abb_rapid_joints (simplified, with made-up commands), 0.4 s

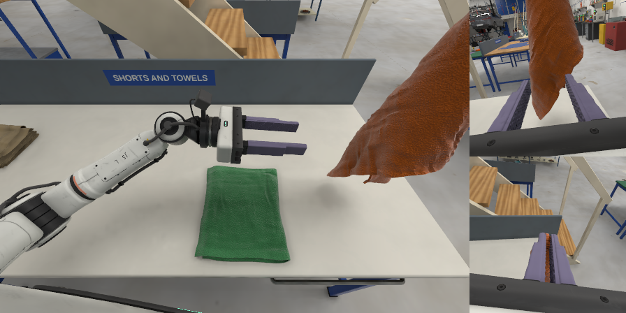R joints 152 58 -95 119 -97 89 63, 467 -271 1401, 90 -10 -43, -11 -99 0, 7. L joints 40 33 -47 106 -73 38 -51, 465 -72 1079, 15 -98 -9, -99 -15 0, 60. Torso joints 394. Base. Head 9 49. Camera 147 12 1361, 65 10 -75, 15 -99 0
T_ROB_R: MoveAbsJ [151.8,58.5,-94.8,118.6,-97.5,89.3,62.9], v10, fine, tool0;
T_ROB_R: g_MoveTo 7.0;
T_ROB_L: MoveAbsJ [39.9,32.9,-46.9,106.3,-72.8,37.6,-51.0], v10, fine, tool0;
T_ROB_L: g_MoveTo 59.7;
Set_torso [394.3];
Set_base [0.0,0.0,0.0];
Set_head [8.7,48.7];

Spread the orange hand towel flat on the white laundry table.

T_ROB_R: MoveAbsJ [149.8,65.6,-91.5,118.3,-91.8,82.1,50.8], v80, fine, tool0;
T_ROB_R: g_MoveTo 6.8;
Set_base [-0.1,0.0,0.0];
